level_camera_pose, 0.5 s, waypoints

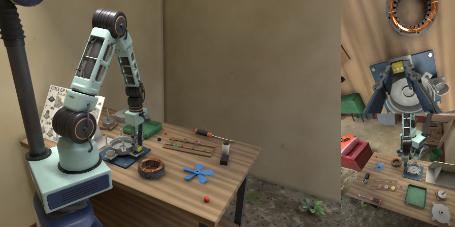R -159 666 1180, 0 100 0, -52 0 -85, 27. Base. Camera 742, 0 39 92, 100 0 0
R460666545500600500448500415027 B500500500

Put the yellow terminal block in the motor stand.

R460666545500600500448500415021
